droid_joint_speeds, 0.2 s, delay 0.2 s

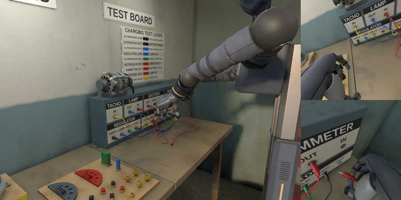R joints 22 62 -38 114 30 -82 124, 505 -369 160, 31 30 -90, 29 -93 -21, 0, tips 19 37 105, 19 57 107, 7 45 63, -10 43 56, -22 42 51. L joints 19 101 -45 134 49 -32 66, 398 332 239, 0 -21 -98, -100 -1 0, 42, tips 15 -8 118, 15 -85 118, 6 -44 75, -10 -40 66, -21 -39 59. Torso joints 812. Base. Camera 144 1113 496, 38 -90 -21, -92 -39 0

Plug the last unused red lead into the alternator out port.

[-0.02, -0.46, 0.02, -0.63, -0.32, -0.05, 0.52, 1.00, 0.000, 0.000, 0.000, 0.000, 0.000, 0.000, 0.000, 0.000, 0.000, 0.000, 0.000, 0.000, 0.000, 0.000, 0.000, 0.00, 0.00, 0.00, 0.00, -0.01, 0.00, 0.01, 0.57, 0.000, 0.000, 0.000, 0.000, 0.000, 0.000, 0.000, 0.000, 0.000, 0.000, 0.000, 0.000, 0.000, 0.000, 0.000, 0.000, 0.000, 0.000, 0.00]
